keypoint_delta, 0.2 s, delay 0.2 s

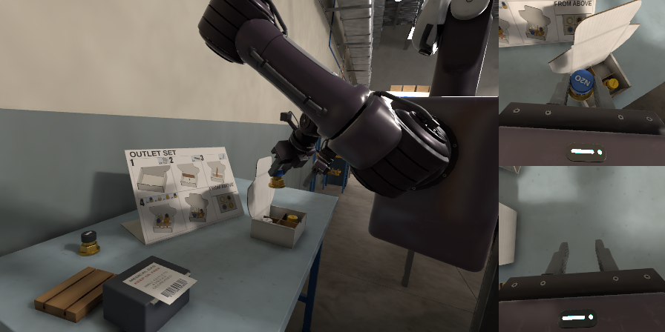R 276 259 1102, -46 88 13, 28 0 96, 42. L 98 147 751, -32 74 60, 84 -8 54, 35. Base. Camera 391, 1 18 98, 100 -8 0

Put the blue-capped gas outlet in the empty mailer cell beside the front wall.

R500500500 L543576544467508474526500513 B500500500
